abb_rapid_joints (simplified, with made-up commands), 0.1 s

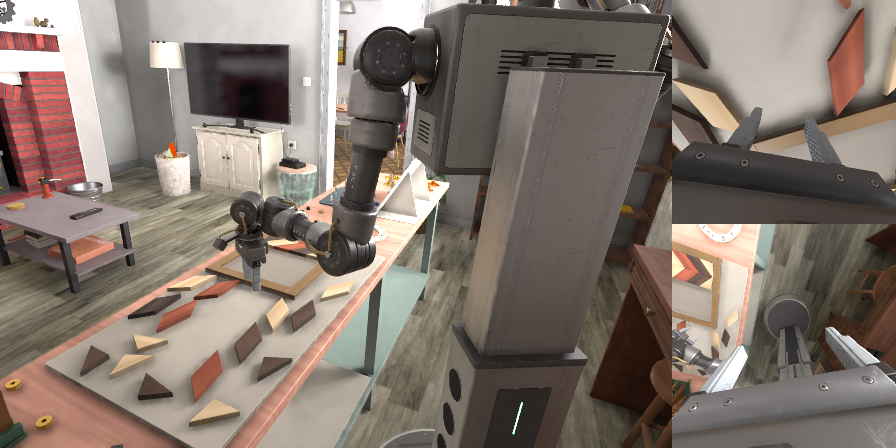R joints 128 6 -85 127 -71 35 -141, 315 -26 550, 0 0 -100, 0 -100 0, 110. L joints -6 5 41 100 38 -102 37, 248 542 67, 0 0 -100, 90 43 0, 60. Torso joints 902. Base. Camera -700 415 621, 92 -9 -38, -9 -100 4
T_ROB_R: MoveAbsJ [128.4,5.9,-84.6,127.0,-71.2,35.2,-141.0], v10, fine, tool0;
T_ROB_R: g_MoveTo 110.0;
T_ROB_L: MoveAbsJ [-5.5,5.1,41.5,100.4,38.3,-102.3,36.8], v10, fine, tool0;
T_ROB_L: g_MoveTo 59.8;
Set_torso [901.7];
Set_base [0.0,0.0,0.0];

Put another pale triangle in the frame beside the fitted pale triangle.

T_ROB_L: MoveAbsJ [-4.3,6.2,54.2,96.8,37.6,-101.8,27.4], v600, fine, tool0;
